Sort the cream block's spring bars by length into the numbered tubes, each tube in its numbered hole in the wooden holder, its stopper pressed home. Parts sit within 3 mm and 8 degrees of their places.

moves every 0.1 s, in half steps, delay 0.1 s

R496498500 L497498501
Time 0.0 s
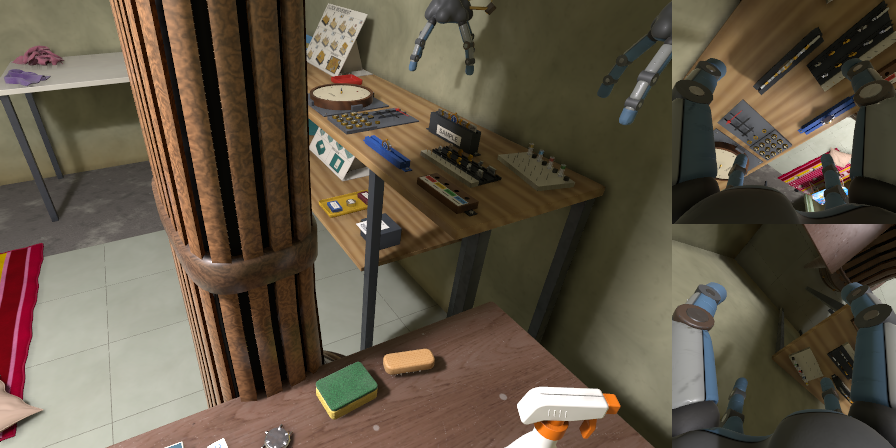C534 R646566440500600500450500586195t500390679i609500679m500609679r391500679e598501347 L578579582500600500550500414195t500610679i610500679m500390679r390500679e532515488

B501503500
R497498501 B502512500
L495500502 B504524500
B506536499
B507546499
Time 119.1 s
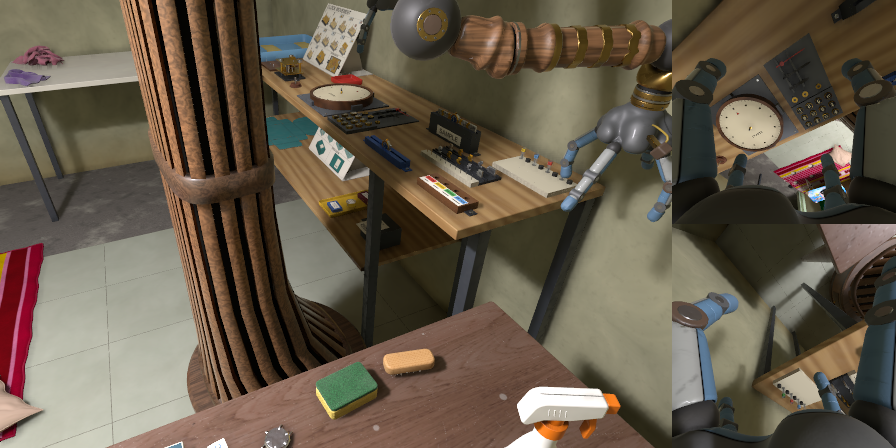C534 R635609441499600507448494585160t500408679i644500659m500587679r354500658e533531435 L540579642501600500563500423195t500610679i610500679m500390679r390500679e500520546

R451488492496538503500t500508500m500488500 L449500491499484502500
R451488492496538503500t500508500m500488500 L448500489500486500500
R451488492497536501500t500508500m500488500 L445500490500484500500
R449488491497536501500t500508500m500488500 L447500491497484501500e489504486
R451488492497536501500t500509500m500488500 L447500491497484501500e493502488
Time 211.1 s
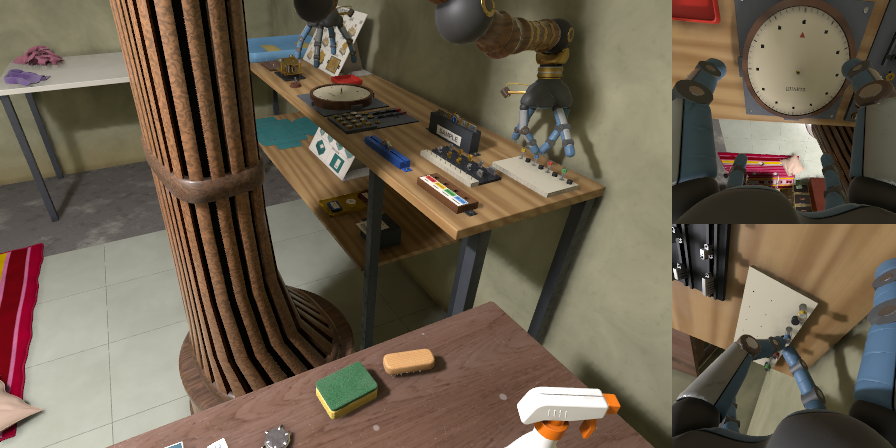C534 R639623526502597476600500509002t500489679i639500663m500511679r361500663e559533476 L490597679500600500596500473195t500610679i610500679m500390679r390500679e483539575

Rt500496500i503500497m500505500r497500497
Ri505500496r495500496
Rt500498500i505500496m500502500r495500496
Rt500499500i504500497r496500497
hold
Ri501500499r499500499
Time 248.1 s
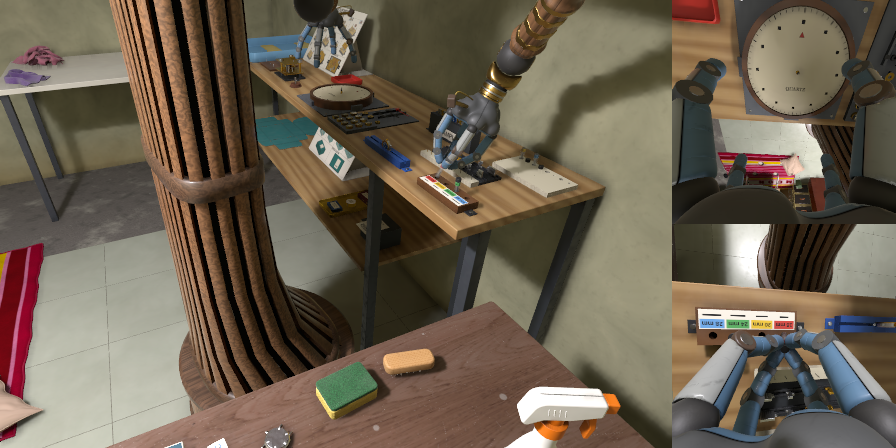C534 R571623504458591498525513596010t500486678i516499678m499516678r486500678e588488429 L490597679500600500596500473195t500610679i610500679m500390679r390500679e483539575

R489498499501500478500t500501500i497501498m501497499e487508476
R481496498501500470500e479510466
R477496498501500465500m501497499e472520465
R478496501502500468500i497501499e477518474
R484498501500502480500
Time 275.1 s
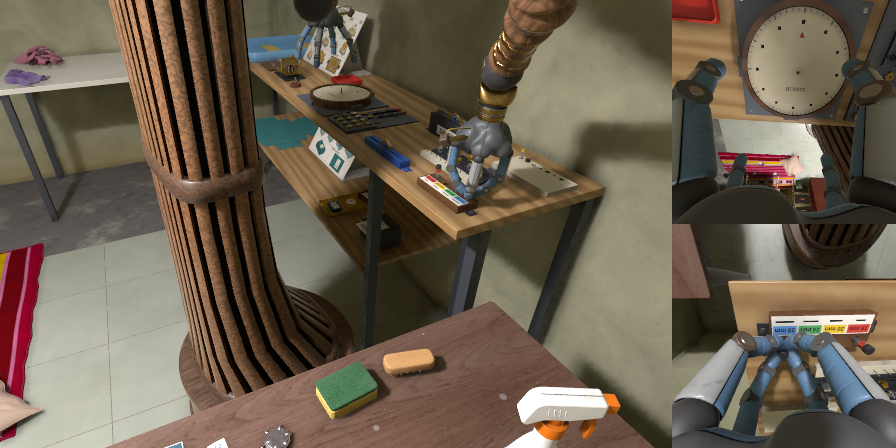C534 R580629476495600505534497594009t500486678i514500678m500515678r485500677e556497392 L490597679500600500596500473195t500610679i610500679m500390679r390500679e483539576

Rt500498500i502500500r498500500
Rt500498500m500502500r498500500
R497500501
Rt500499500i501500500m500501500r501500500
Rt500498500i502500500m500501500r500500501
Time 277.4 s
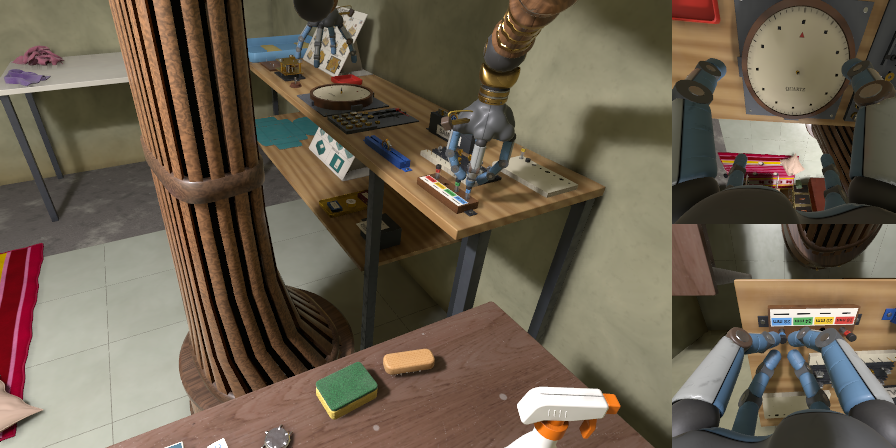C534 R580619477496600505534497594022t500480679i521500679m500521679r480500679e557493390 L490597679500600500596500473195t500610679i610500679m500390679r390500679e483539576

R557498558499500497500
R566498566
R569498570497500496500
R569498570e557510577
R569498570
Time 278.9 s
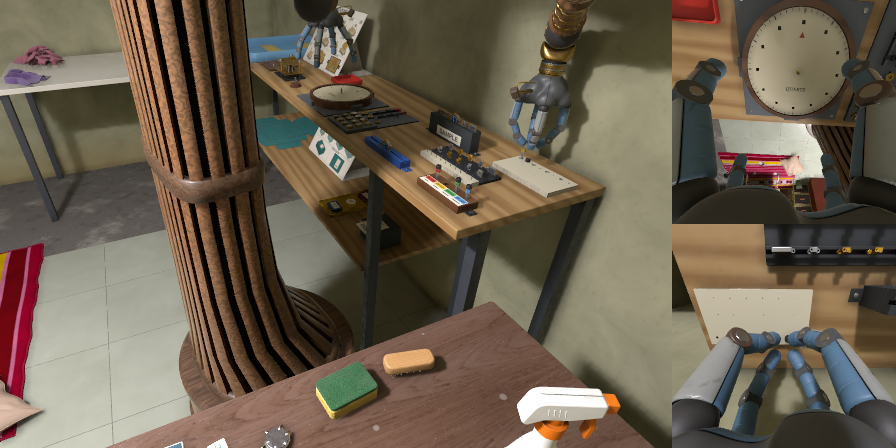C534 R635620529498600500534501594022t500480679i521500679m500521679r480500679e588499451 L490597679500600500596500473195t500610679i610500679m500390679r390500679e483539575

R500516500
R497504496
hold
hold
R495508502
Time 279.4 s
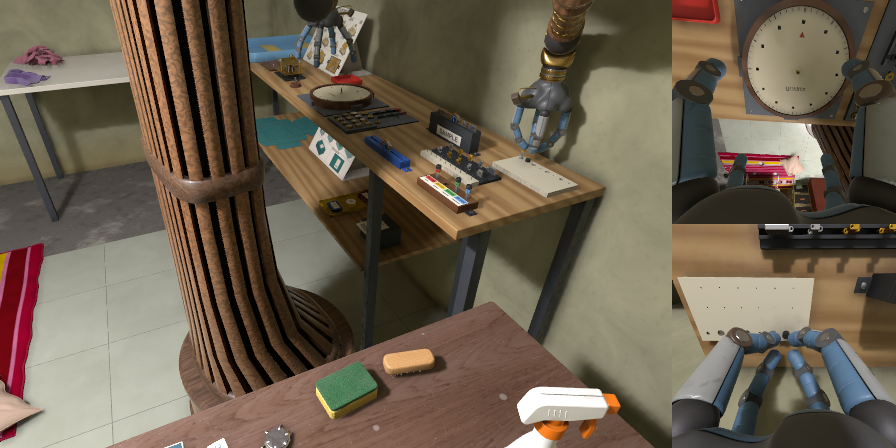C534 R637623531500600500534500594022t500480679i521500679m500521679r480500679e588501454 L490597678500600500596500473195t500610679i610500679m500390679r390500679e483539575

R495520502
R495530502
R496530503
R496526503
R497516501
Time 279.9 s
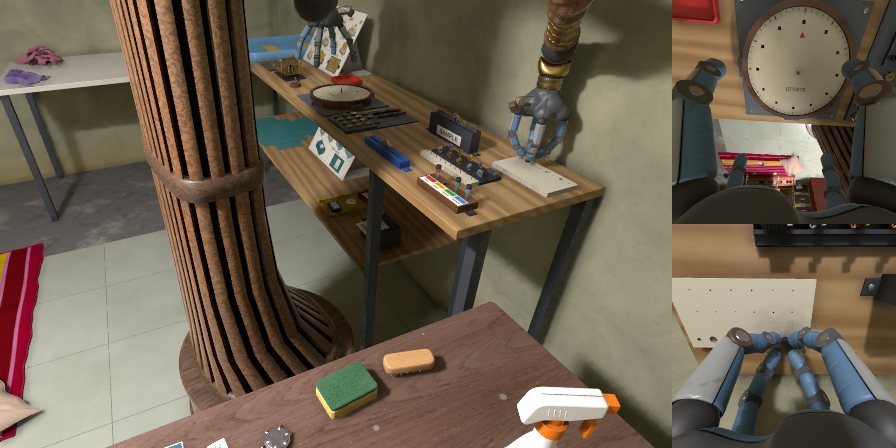C534 R637630531500600500534500594022t500480679i521500679m500521679r480500679e586504458 L490597679500600500596500473195t500610679i610500679m500390679r390500679e483539575

R497506501
hold
hold
Rt500503500i497500500m500497500r503500500
Rt500505500i495500500m500494500r506500500
Rt500505500
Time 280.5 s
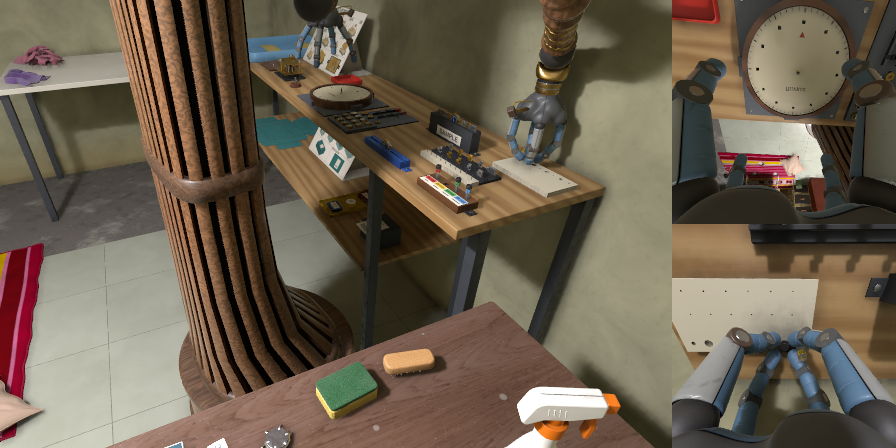C534 R637632532500600500534500594020t500480679i520500679m500520679r480500679e585506459 L490597679500600500596500473195t500610679i610500679m500390679r390500679e483539575

Rt500506500i495500500m500500499r506500500
Rt500506500i495500500r506500500
Rt500501499i498499499m500497499r502500499
R496500500i498499498r502499498
R496496500t500500498
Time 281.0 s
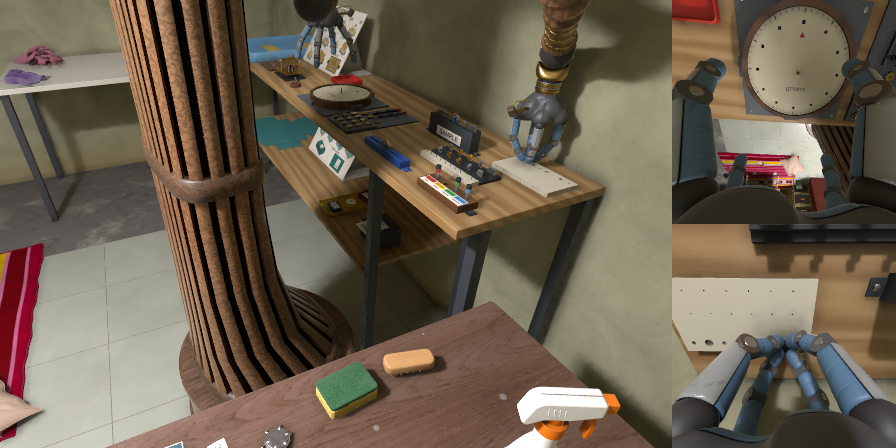C534 R637632532500600500534500594011t500487680i516501680m500517678r486501680e585506459 L490597679500600500596500473195t500610679i610500679m500390679r390500679e483539575

R496486500m500499500
R498470499e512484497
R497458501
R493454510
R486460520t500501500
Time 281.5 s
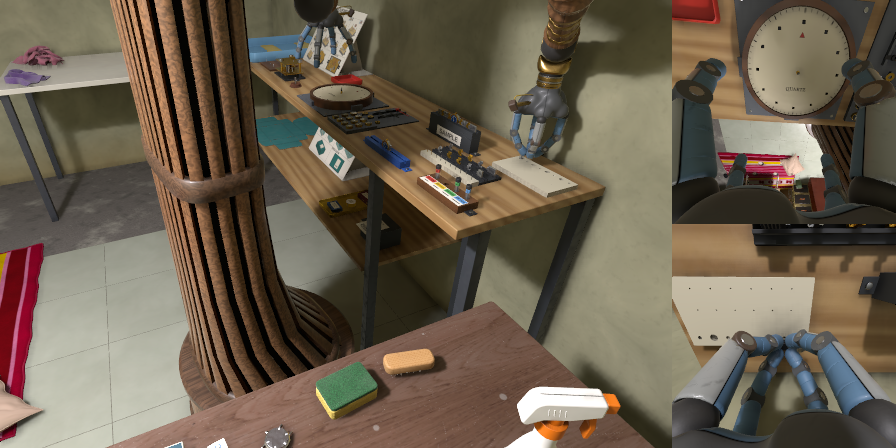C534 R637627532500600500534500594010t500485679i516500679m500515679r486500679e587502456 L490597679500600500596500473195t500610679i610500679m500390679r390500679e483539575

R486478525
R486498525r502499499
R490508517m500499499
R496510505
hold
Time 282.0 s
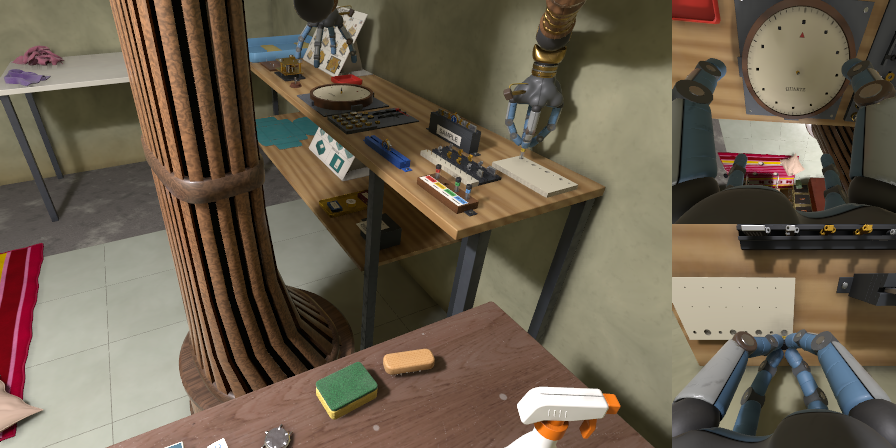C534 R634623537500600500534500594011t500485679i516500679m500515679r486500679e588501458 L490597679500600500596500473195t500610679i610500679m500390679r390500679e483539575

R496500498
hold
hold
Rt500504498i496499498m500496499r504500498
Rt500510494i486499492m500487493r514500492
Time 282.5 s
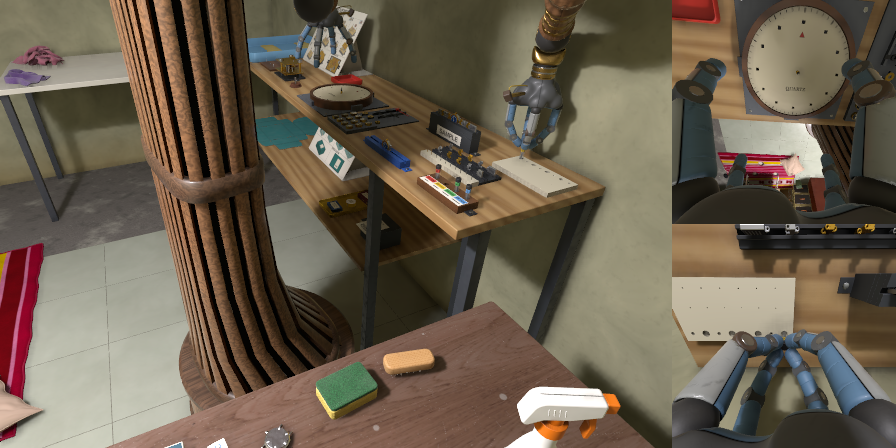C534 R634624537500600500534500594010t500485679i516500679m500515678r486500679e588502458 L490597679500600500596500473195t500610679i610500679m500390679r390500679e483539575

R496506498t500518489i475500484m500476485r525500483
R496512498t500523485i468500478m500469478r532500477
R496514498
R496520498t500521486
R496526498t500517489i474500483m500474483r526500483
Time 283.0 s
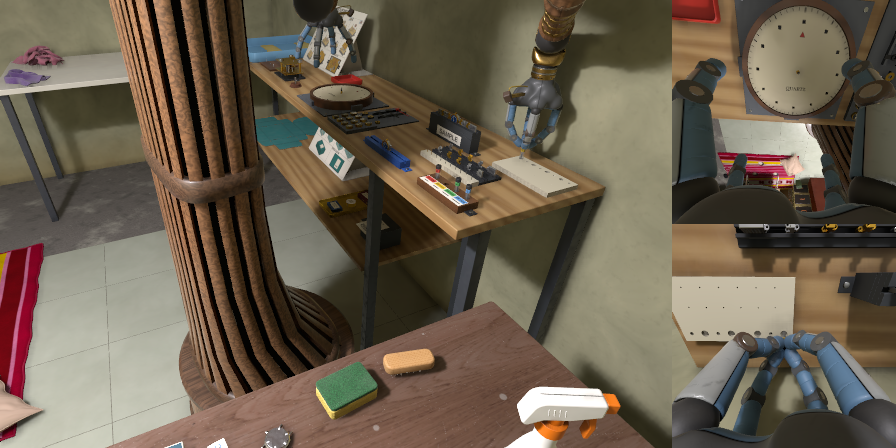C534 R634624537500600500534500594005t500488678i514500678m500513677r489500677e587502458 L490597679500600500596500473195t500610679i610500679m500390679r390500679e483539575

R495530497t500514492i479500487m500479487r520500487e495510524
R495530497t500513492i480501488m500481488r519501488
hold
Rt500515491i478501486m500479487r521501486
Ri477501485m500478486r522501485
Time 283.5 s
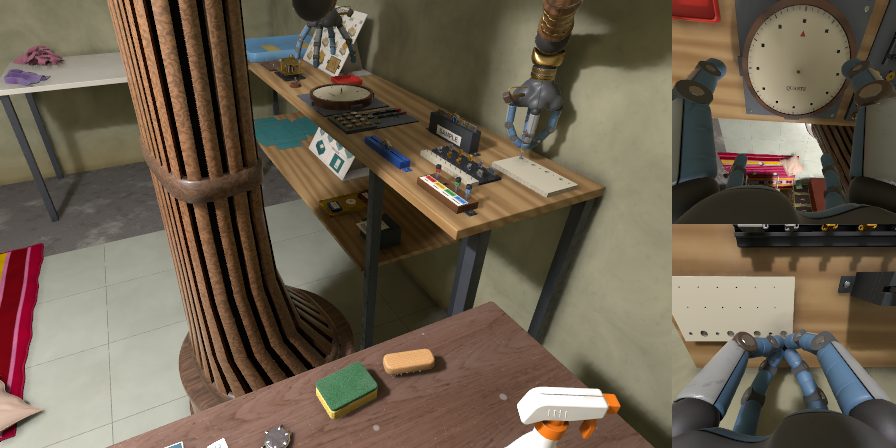C534 R634624537500600501534499594007t500487678i515499678m500513677r488499677e588502460 L490598679500600500596500473195t500610679i610500679m500390679r390500679e483538576

Rt500516490i476501485m500477486r523501485
R495526497t500513492i481501489m500482489r518501489
R495512497t500504498i493500497m500494497r506500497
R495500497t500499500i501500500m500501500r499500500
R495504497t500499500m500501500r499500500
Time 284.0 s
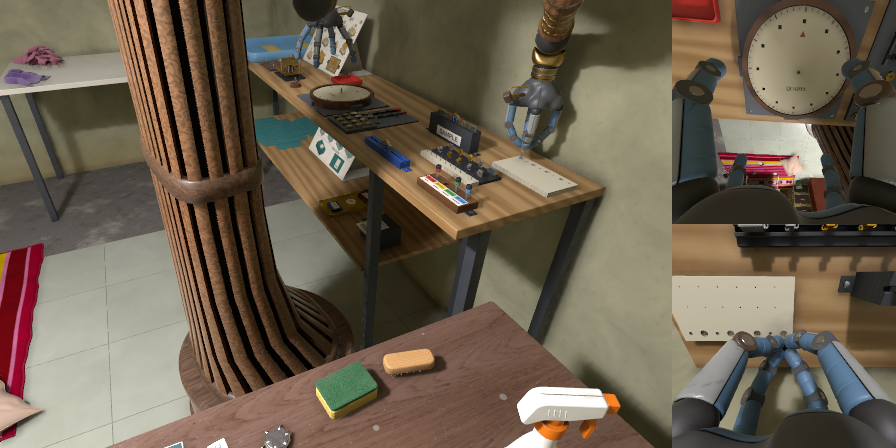C534 R634624537500600500534500594007t500487678i515499678m500513677r488499677e588502459 L490598679500600500596500473195t500610679i610500679m500390679r390500679e483538576

R495508497t500498500i502500500m500502500r499500500
R495508497t500498500i502500500m500502500r498500500
Rt500501500i500501500r500501500
Rt500504498i495501498m500496498r505501498
Rt500505498i493501497m500494498r507501497
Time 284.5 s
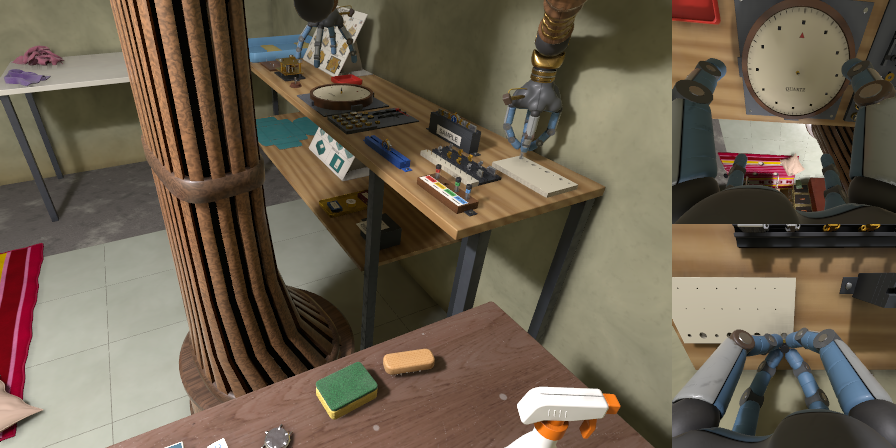C534 R634626537500600500534500594013t500484678i518499678m500517677r485499678e587503459 L490597679500600500596500473195t500610679i610500679m500390679r390500679e483539575

Ri494500497r506500497
hold
hold
R496494498
R496490498m500495497
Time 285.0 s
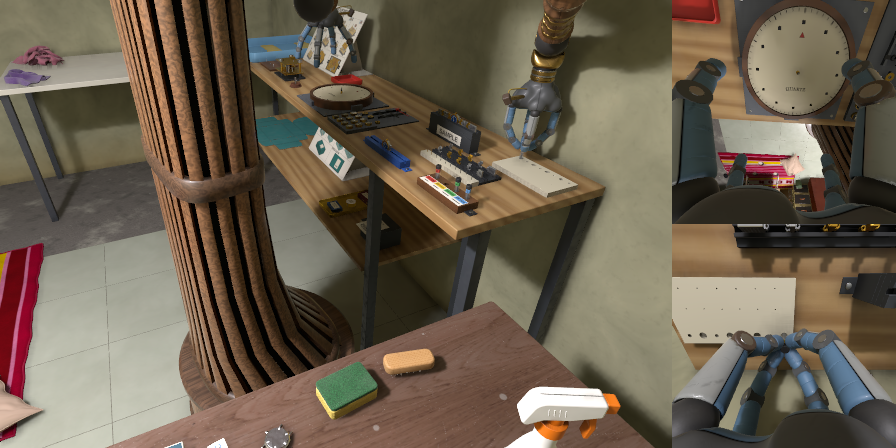C534 R634626537500600500534500594010t500486678i517500678m500515678r487500678e587502459 L490597679500600500596500473195t500610679i610500679m500390679r390500679e483539575

R498484499
R494478499
R476468489500500504500
R453460473499498511500e506482463
R421464456499494522500e500486447
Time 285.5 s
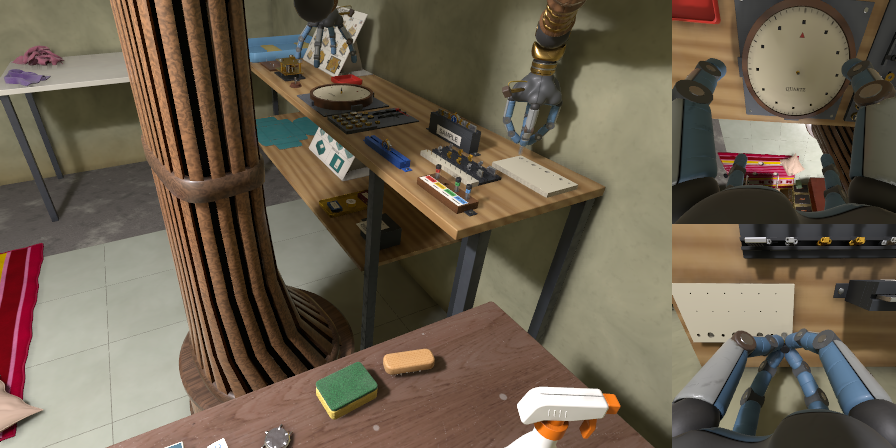C534 R631620535498600500534501594010t500486678i517500678m500515677r487500678e588501455 L490597679500600500596500473195t500610679i610500679m500390679r390500679e483539575

R392474443501488531500e490500440
R371478435502478543500e481510442
R364478432505468551500e476514451
R371476440514454555500e477518465
R385474448525442556500e481520480
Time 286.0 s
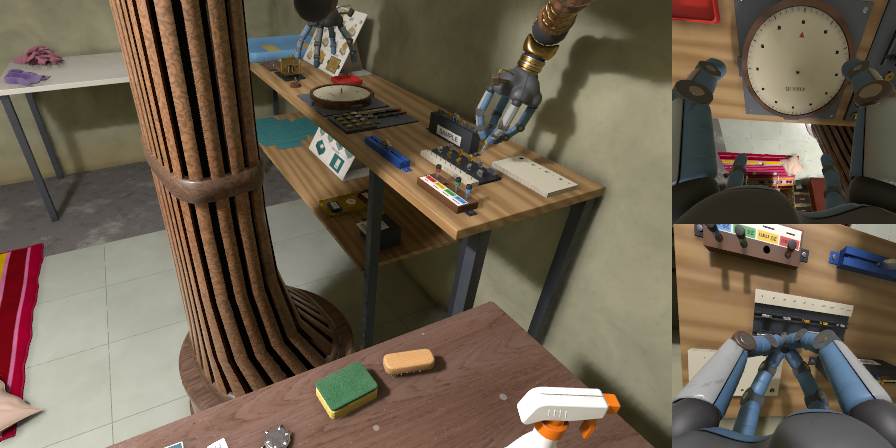C534 R599612519465594499512506599010t500486678i517500678m500515677r487500677e584500437 L490597678500600500596500473195t500610679i610500679m500390679r390500679e483539575

R408476461534436549500
R429478471542434542500
R441478475548434538500
R445476476556436537500
R448476480561438535500e489522510
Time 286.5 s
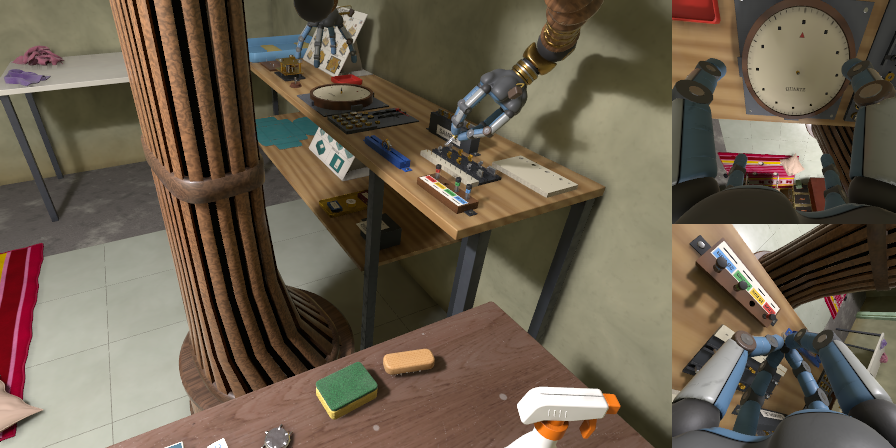C534 R577605509431573498459463583010t500486678i517500678m500515677r487500677e579505431 L490597679500600500596500473195t500610679i610500679m500390679r390500679e483539575

R452476480564442534500e490522513
R454476481566446533500e485526513
R456474481571450533500e480530510
R454470481575454537500e479530512
R446464475572464545500e493514514
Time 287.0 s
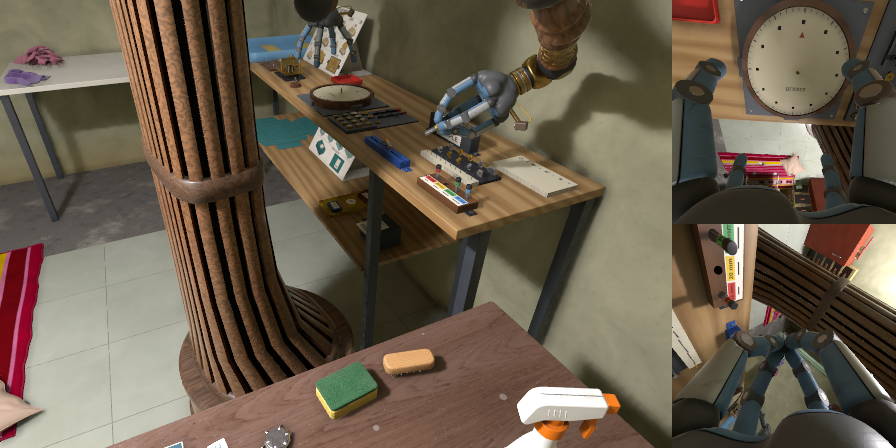C534 R564598504413549497451414515010t500486678i517500678m500515677r487500677e573512431 L490597679500600500596500473195t500610679i610500679m500390679r390500679e483539575

R437456469564474552500e498510514
R442454468516492551500e496514518
R447458471452506546500e498512519
R461468480411510529500e509498513
R475484486399508512500e520482509
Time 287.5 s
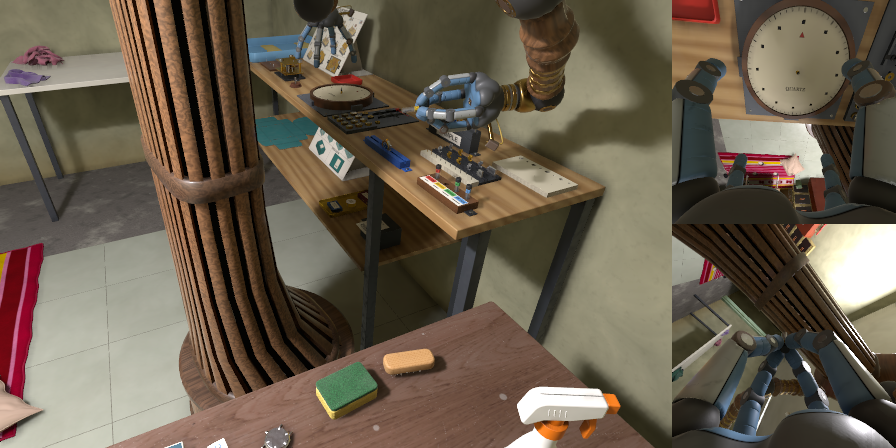C534 R549585496400508496492400504010t500486678i517500678m500515677r487500677e571516432 L490597679500600500596500473195t500610679i610500679m500390679r390500679e483539575

R485494491395504502500e528472511
R487498494395504497500e533468515
R490498498394504495500e534466518
R491498496394504495500e535464521
R491500496396504496500e535466525
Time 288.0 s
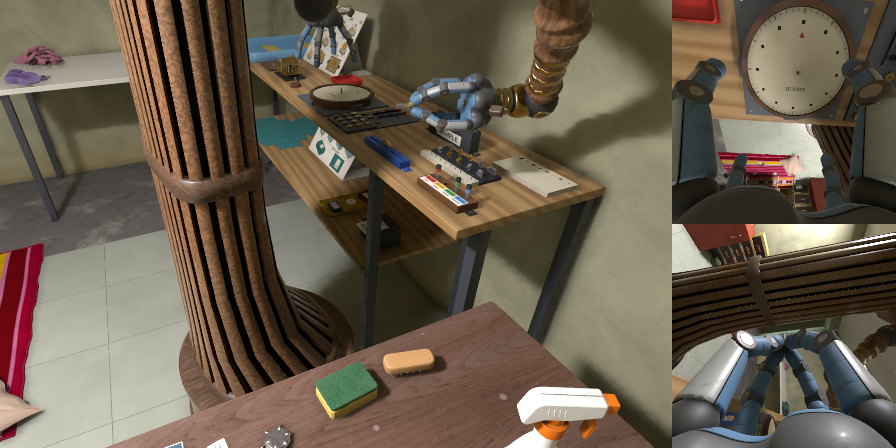C534 R546584494400503496495449586010t500486678i517500678m500515677r487500677e578508433 L490597679500600500596500473195t500610679i610500679m500390679r390500679e483539575

R493500497394504495500e535466530
R498516499404508479500e522468506
R508542502422510455500e520456485
R526570501450512432500e529436480
R550592501482508416500e531426477
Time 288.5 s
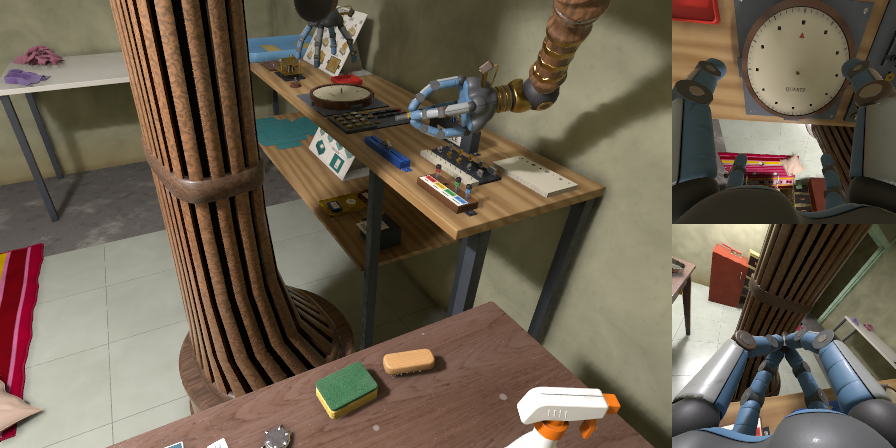C534 R547592493403524495504533594010t500486678i517500678m500515677r487500677e585497435 L490597679500600500596500473195t500610679i610500679m500390679r390500679e483539575

R572598503500502410500e526428477
R584590504504500411500e524434487
R584576504504500420500e519446493
R571556504505500438500e502478486
R548534505504500458500e490504478
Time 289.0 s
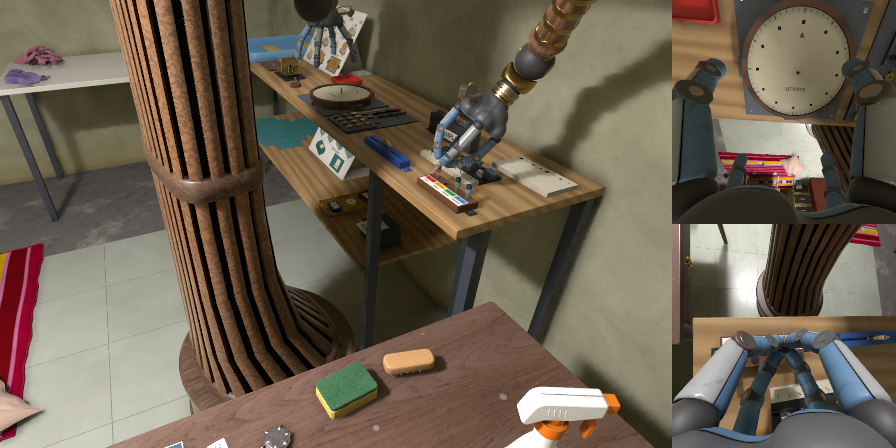C534 R569618494446584496528522594010t500486678i517500678m500515677r487500677e592480431 L490597679500600500596500473195t500610679i610500679m500390679r390500679e483539575

R521514503503500479500
hold
hold
hold
hold
hold
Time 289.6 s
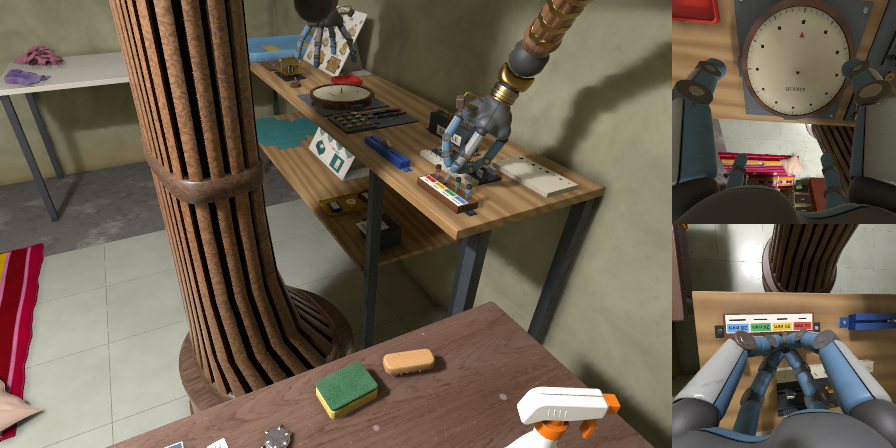C534 R575622495458591498530516594010t500486678i517500678m500515677r487500677e591480428 L490597679500600500596500473195t500610679i610500679m500390679r390500679e483539575

hold
R496498498
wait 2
Rm501494497
Rt500502499i495500498r504500498
R497502501501498498500i496500498m501496498r503499498e496512500
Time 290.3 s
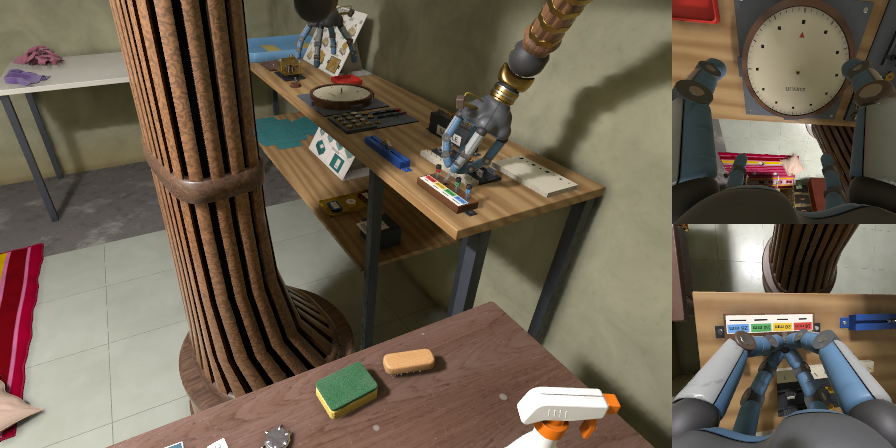C534 R575622494458591498530516594010t500486678i517500678m500515677r487500677e591480427 L490597679500600500596500473195t500610679i610500679m500390679r390500679e483539575

R499506502503494499500i497500499r502499499e489520495
R502506501504492500500t500501499m500497499r502500499e487526494
R502506501504492500500e487524494
R499504502502496496500i497501499e489520495
R499500502500498491500m500498499r501500500e491512491
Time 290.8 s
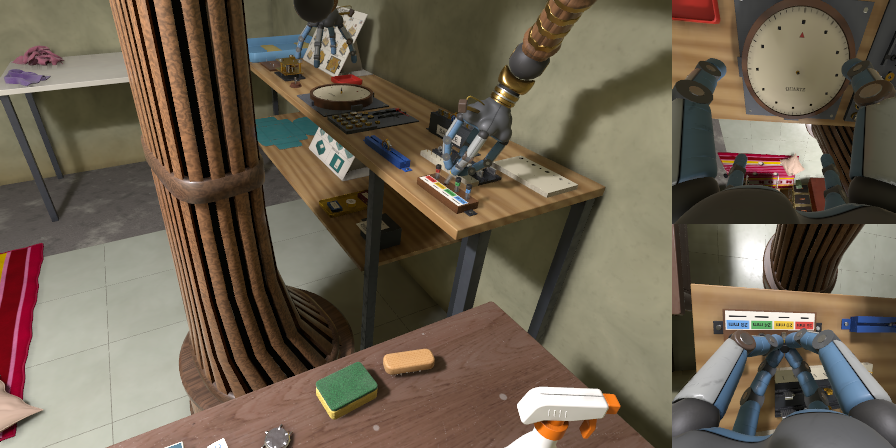C534 R575623495458591498525514596011t500485678i517499678m500515678r486499678e588484425 L490597679500600500596500473195t500610679i610500679m500390679r390500679e483539575

R492498498500500482500i498501499e488506479
R483498499501500470500t500501500e481504465
R478496499503500466500r502500499e471514458
R478496501502500468500i498500499e462528458
R484496501501500478500e466530469
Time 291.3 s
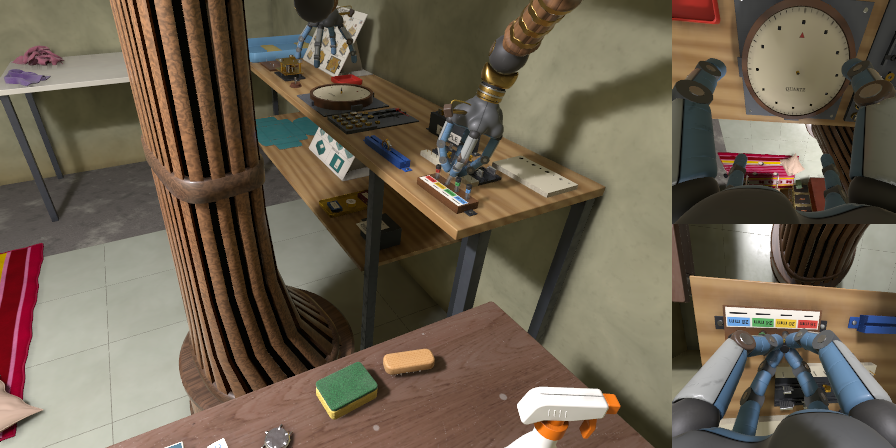C534 R574624494476597499526508596011t500485679i517500678m500515678r486499678e583487417 L490597679500600500596500473195t500610679i610500679m500390679r390500679e483539575

R488498501501500489500e475524482
R493502501502500492500m501498499e482518487
R494506499502500490500
R492508498504500491500
R492508498504500491500
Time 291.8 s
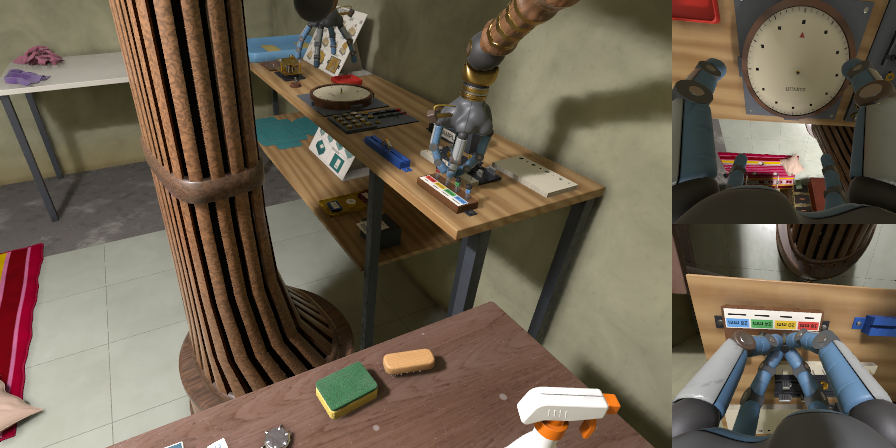C534 R572624494490599500527502596011t500485679i517499678m500515678r486499678e576492410 L490597679500600500596500473195t500610679i610500679m500390679r390500679e483539576

R495506497
R498504499
hold
hold
Ri498500499
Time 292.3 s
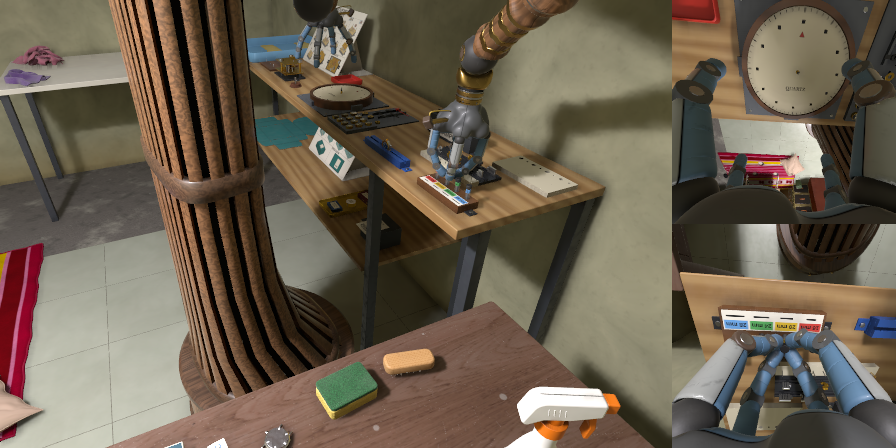C534 R572626494494600502527499596011t500485679i517499678m500515678r486499678e574494409 L490597679500600500596500473195t500610679i610500679m500390679r390500679e483539575

Rm500498499
hold
Ri499500500m500499500r501500500
Rt500499500i501500500m500501500r499500500
hold
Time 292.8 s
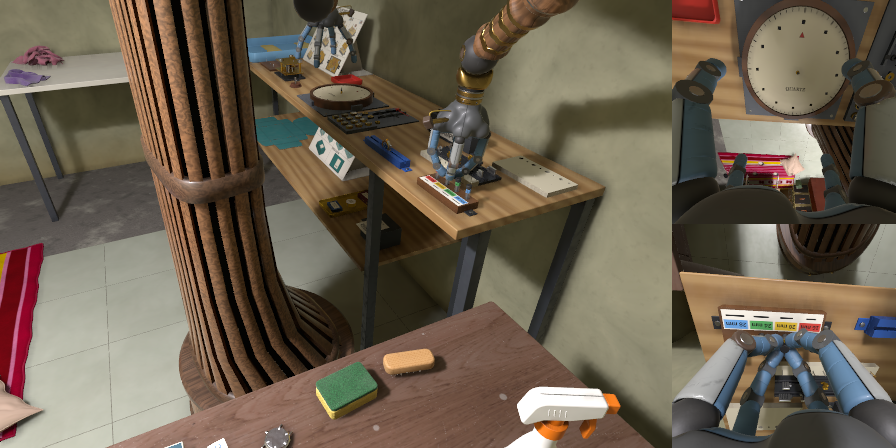C534 R572626494494600502527499596011t500485679i517499678m500515678r486499678e574494409 L490597679500600500596500473195t500610679i610500679m500390679r390500679e483539575

R495500502t500498500i501500500m500502500r498500500
Ri501500500m500501500
R495500502
Rt500499500r498500500
R494498499i499501500m500501501
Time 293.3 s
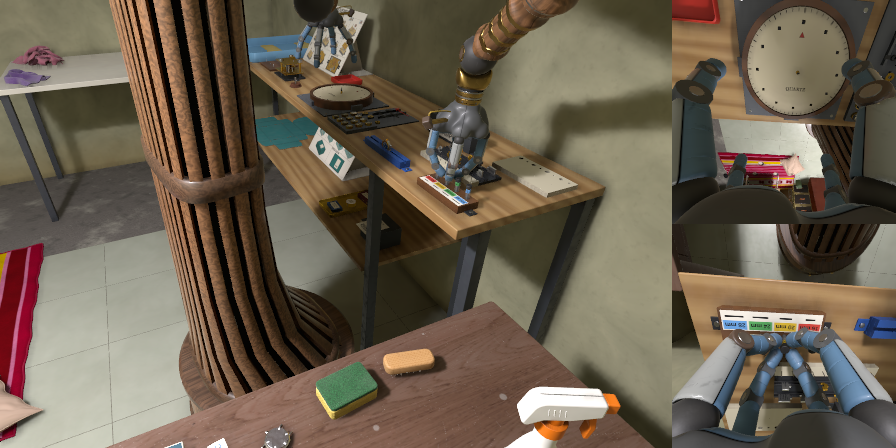C534 R571626494493600502527500596015t500483679i519499678m500517678r484499678e573494409 L490597679500600500596500473195t500610679i610500679m500390679r390500679e483539575

Ri500501500r498501500
R495498502r498501501
hold
Rt500498500i502500500m500502500r497500500
R497496501t500497500m500503500
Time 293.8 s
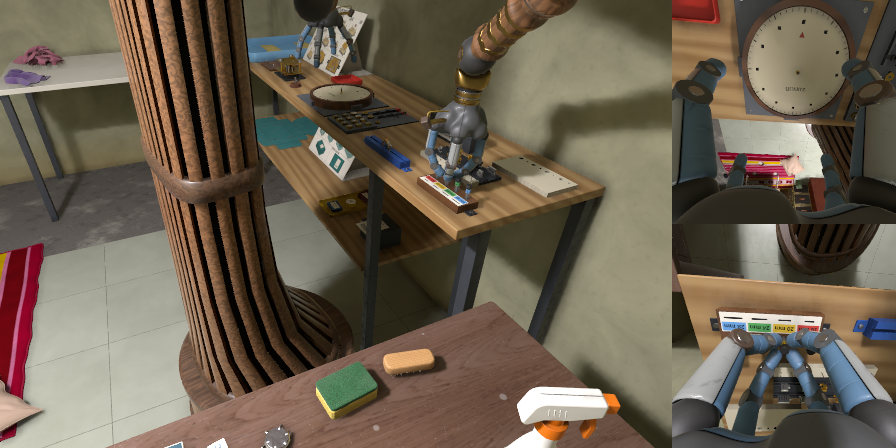C534 R571626494494600502527500596016t500482679i518500678m500518679r482500679e573494409 L490597679500600500596500473195t500610679i610500679m500390679r390500679e483539575

R497494501r498500500
R498488499
R496480498
R496472500
R496468500
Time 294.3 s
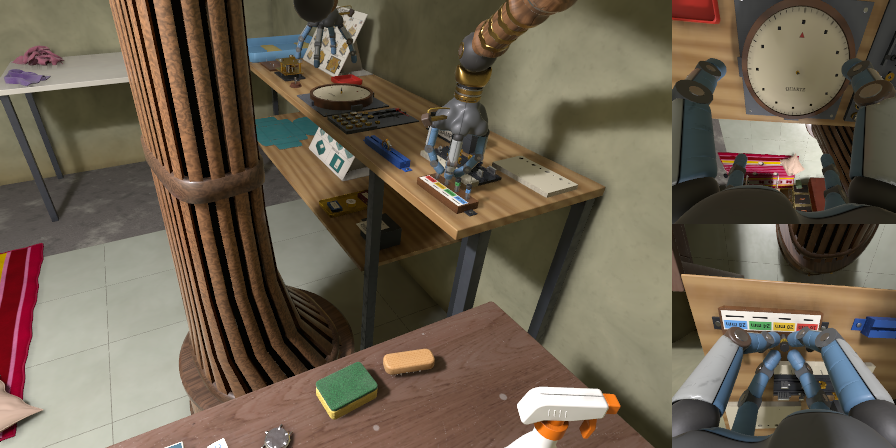C534 R571624494494600502527499596022t500479679i520500678m500521679r479500679e574493408 L490597679500600500596500473195t500610679i610500679m500390679r390500679e483539575

R487474494498502499500
R474486485499504497500
R455492473498506495500
R444492465497508492500
R448492469497508492500
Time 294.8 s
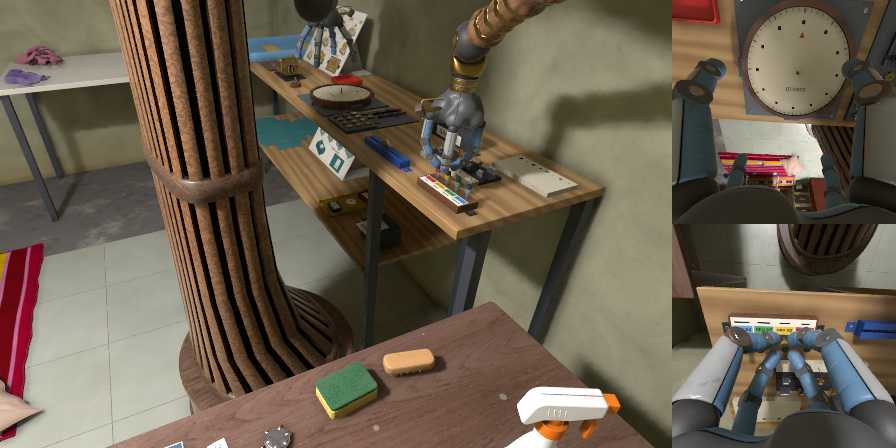C534 R566618491496600501530500595022t500479679i520500678m500521679r479500679e571491403 L490597679500600500596500473195t500610679i610500679m500390679r390500679e483539575

R462494478498506495500
R479496488
R490498498498500499500
R497500501
hold
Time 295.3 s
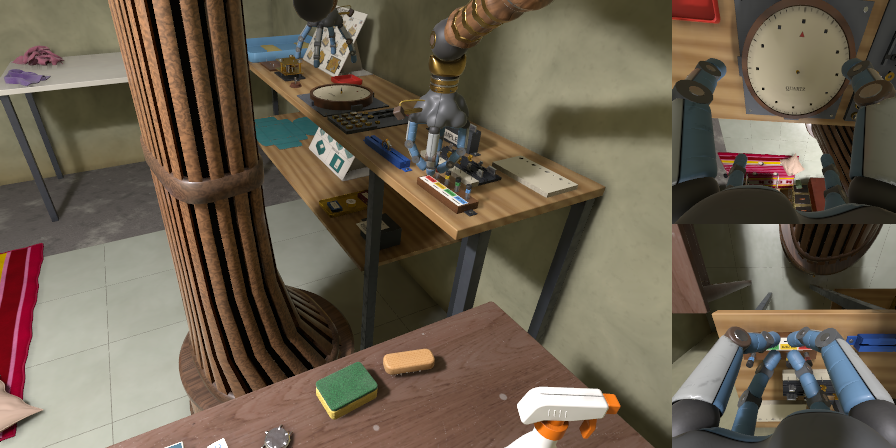C534 R558617486500600500534500594022t500479679i520500678m500521679r479500679e565493397 L490597679500600500596500473195t500610679i610500679m500390679r390500679e483539576

Rt500499500i502500500m500501500r498500500
Rt500493500i508500500m500507500r492500500
Rt500487500i513500500m500513500r487500500
Rt500484500i517500500m500517500r483500500
Rt500483501i518500501m500518501r482500501
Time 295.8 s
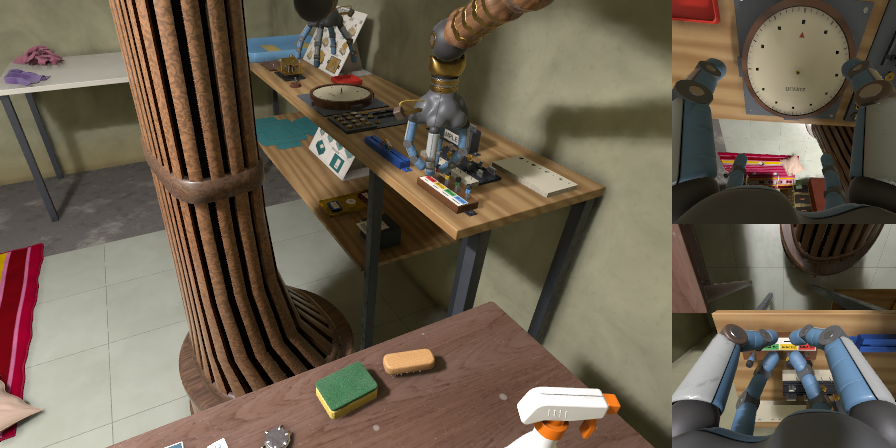C534 R558617486500600500534500594035t500472679i527500678m500527678r473500678e565493397 L490597679500600500596500473195t500610679i610500679m500390679r390500679e483539576

Rt500483501i519500501m500518501r482500501
Rt500483500i519500500m500518500r482500500
Rt500483500i519500500m500519500r482500500
Rt500483500i518500500m500519500r481500500
Rt500482500i518500500m500519500r481500500
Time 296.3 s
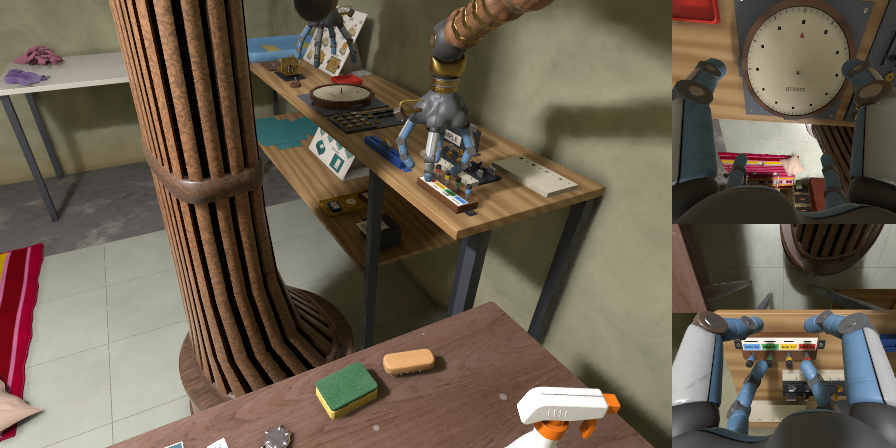C534 R558617486500600500534500594090t500445679i555500679m500554679r446500679e565493397 L490597679500600500596500473195t500610679i610500679m500390679r390500679e483539576

Rt500482500i518500500m500518500r481500500
Rt500482500i519500500m500518500r482500500
Rt500483500i519500500m500518500r482500500
Rt500483499i518500499m500518499r482500499
Rt500482499i518500499m500518499r482500499
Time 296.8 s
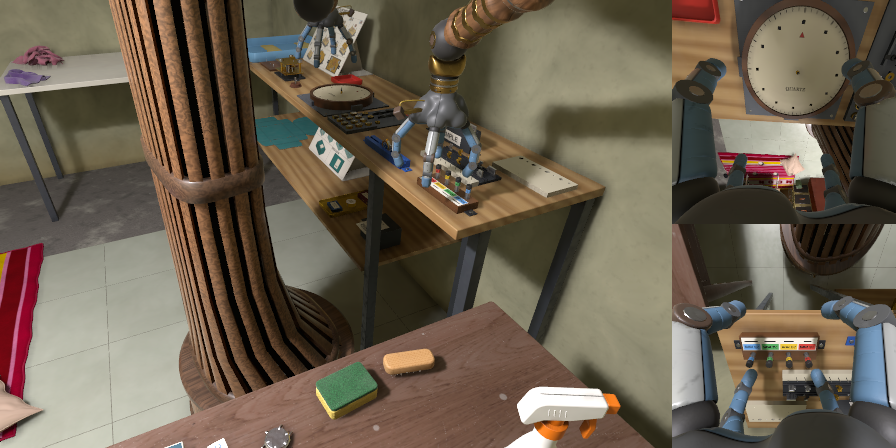C534 R558617486500600500534500594147t500416680i583500679m500583680r417500679e565493397 L490597679500600500596500473195t500610679i610500679m500390679r390500679e483539576

Rt500485500i518500500m500518500r482500500
Rt500489501i516500500m500516500r484500500
Rt500492500i509500500
Rt500493499
Rt500497499
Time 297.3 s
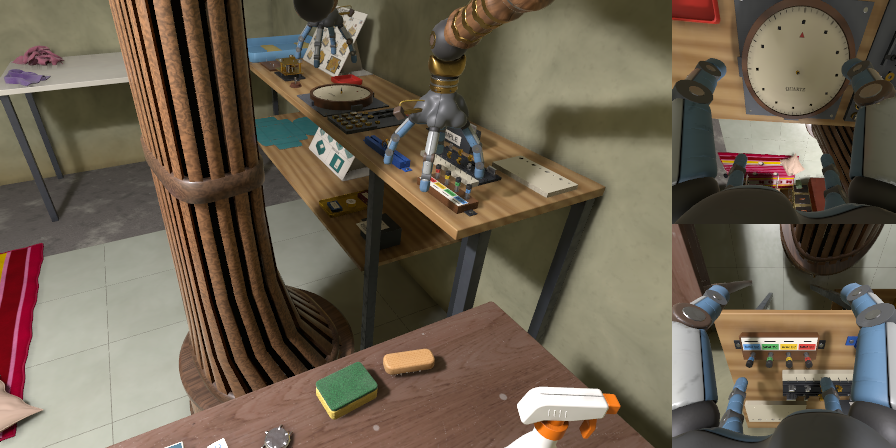C534 R558617486500600500534500594195t500393680i609500679m500609679r391500679e565493397 L490597679500600500596500473195t500610679i610500679m500390679r390500679e483539576

hold
R498498504t500507500i496500500m500496500r504500500
R503498512t500512500i490500500m500491500r509500500
R509498524t500512500i488500500m500489500r512500500
R516498541t500509500i488500500m500489500r511500500
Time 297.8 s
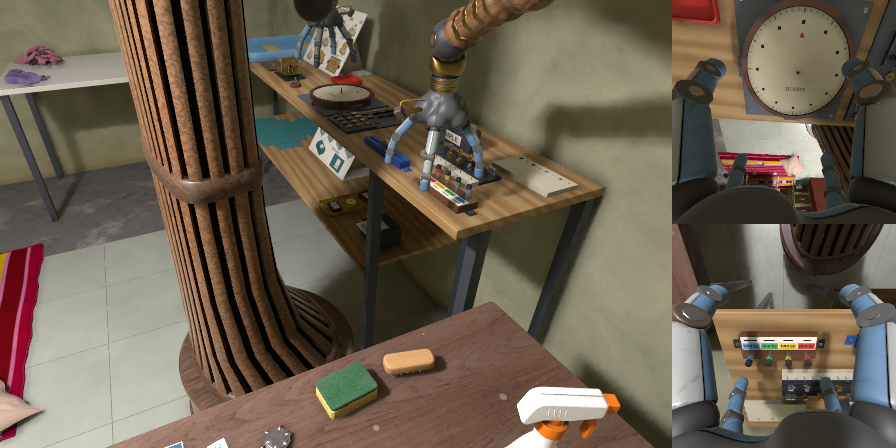C534 R558617487500600500534500594189t500397679i605500679m500605679r395500679e565493398 L490597679500600500596500473195t500610679i610500679m500390679r390500679e483539576

R523498555t500506500i488500500m500489500r511500500
R524498558t500504500i488500500m500489500r511500500
R522498552t500505500i488500500m500489500r511500500
R517498539t500506500i488500500m500489500r511500500
R508498526t500508500i488500500m500489500r511500500
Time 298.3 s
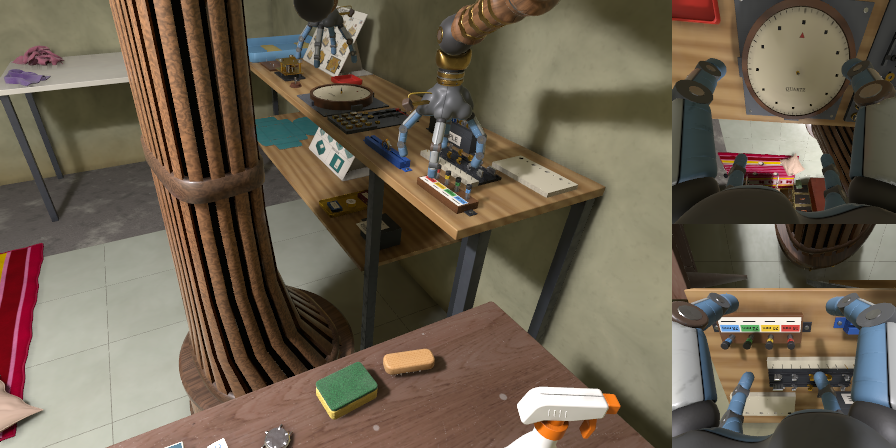C534 R565617500500600500534500594159t500409679i585500679m500587679r413500679e571498409 L490597679500600500596500473195t500610679i610500679m500390679r390500679e483539576

R501498512t500508500i488500500m500489500r511500500
Rt500509500i488500500m500489500r511500500
Rt500509500i488500500m500489500r512500500
R497498501t500509500i488500500m500488500r512500500
Rt500509500i488500500m500488500r512500500
